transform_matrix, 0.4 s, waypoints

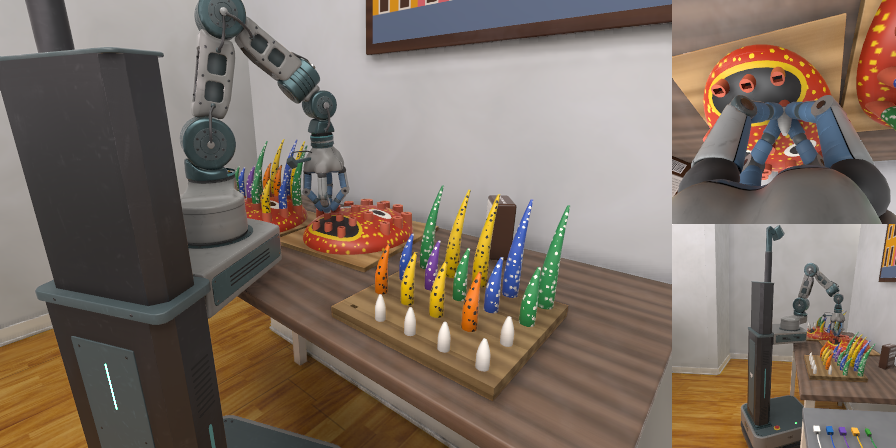R 404 -108 907, 5 -2 -100, 97 23 5, 11, tips 0 -15 156, 16 0 157, 0 16 157, -15 0 156. Base. Camera -567 -506 1203, 88 34 -32, 35 -94 -3
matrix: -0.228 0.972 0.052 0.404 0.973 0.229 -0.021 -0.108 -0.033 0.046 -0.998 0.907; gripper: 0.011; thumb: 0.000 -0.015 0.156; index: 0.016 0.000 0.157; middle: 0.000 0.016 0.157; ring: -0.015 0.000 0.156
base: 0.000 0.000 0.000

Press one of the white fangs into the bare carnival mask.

matrix: -0.226 0.973 0.047 0.403 0.974 0.227 -0.020 -0.108 -0.030 0.041 -0.999 0.907; gripper: 0.009; thumb: 0.000 -0.016 0.156; middle: 0.000 0.017 0.157; ring: -0.016 0.000 0.157
